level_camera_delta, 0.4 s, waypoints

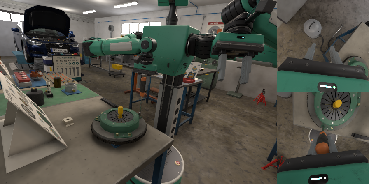R 44 206 691, -1 100 0, -94 -1 35, 29. L 262 61 363, -12 88 -46, -97 0 26, 45. Base. Camera 445, 3 33 94, 100 -9 0

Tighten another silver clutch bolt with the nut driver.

R497499501498600500471 L500501500 B500500501
